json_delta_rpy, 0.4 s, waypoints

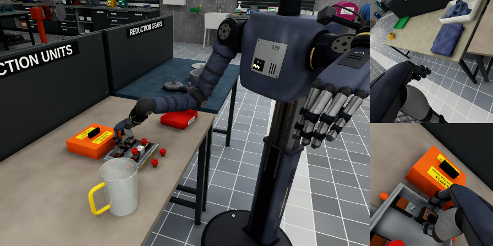R 535 -350 44, 0 0 -100, 57 -82 0, 23, tips 15 28 124, 23 66 126, 6 66 125, -10 40 63, -21 39 57. L 439 370 446, 0 0 -100, -100 0 0, 96, tips 15 12 123, 21 -106 124, 4 -106 125, -13 -107 122, -28 -104 102. Base. Camera 864 549 659, -51 -71 -48, -82 58 2

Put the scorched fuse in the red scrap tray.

{"right": {"position": {"x": -7.6, "y": -2.9, "z": 41.6}, "rotation": {"roll": 0.0, "pitch": -0.1, "yaw": 0.5}, "grip": 0.09, "thumb": {"thumb_x": 1.9, "thumb_y": 19.0, "thumb_z": -5.6}, "index": {"index_x": -1.5, "index_y": -10.6, "index_z": -2.7}, "middle": {"middle_x": -0.4, "middle_y": -8.2, "middle_z": -2.7}, "ring": {"ring_x": 0.1, "ring_y": 0.0, "ring_z": -4.9}, "little": {"little_x": 0.4, "little_y": 0.8, "little_z": -3.9}}, "left": {"position": {"x": 0.0, "y": 0.1, "z": 0.1}}}
